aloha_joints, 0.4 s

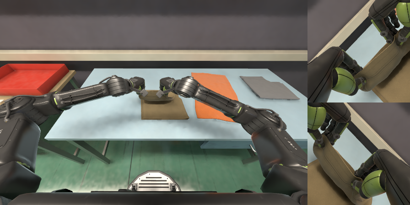R joints 62 35 -65 112 31 -67 50, 544 -50 964, 28 13 -95, 88 36 30, 0, tips 17 34 123, 21 47 125, 4 46 125, -12 47 122, -28 49 109. L joints 76 41 -82 112 34 -60 61, 547 69 964, 27 -11 -95, -89 35 -30, 0, tips 17 -36 123, 22 -49 125, 4 -46 125, -13 -48 122, -28 -49 110. Torso joints 411. Base. Head 0 49. Camera 102 0 1377, 66 0 -75, 0 -100 0
[1.323, 0.707, -1.429, 1.955, 0.601, -1.040, 1.062, 0.00, 0.017, -0.036, 0.123, 0.022, -0.049, 0.125, 0.004, -0.046, 0.125, -0.013, -0.048, 0.122, -0.028, -0.049, 0.110, 1.083, 0.609, -1.139, 1.951, 0.543, -1.165, 0.878, 0.00, 0.017, 0.034, 0.123, 0.021, 0.047, 0.125, 0.004, 0.046, 0.125, -0.012, 0.047, 0.122, -0.028, 0.049, 0.109, 0.411, 0.000, 0.000, 0.000, 0.001, 0.850]

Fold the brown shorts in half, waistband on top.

[1.196, 0.745, -1.470, 2.115, 0.272, -1.100, 1.228, 0.00, 0.020, -0.071, 0.104, 0.018, -0.025, 0.112, 0.005, -0.035, 0.119, -0.013, -0.048, 0.122, -0.028, -0.049, 0.110, 0.937, 0.651, -1.177, 2.104, 0.249, -1.167, 0.998, 0.00, 0.021, 0.070, 0.104, 0.018, 0.025, 0.113, 0.005, 0.035, 0.119, -0.012, 0.047, 0.122, -0.027, 0.049, 0.109, 0.412, 0.000, 0.000, 0.000, 0.003, 0.850]
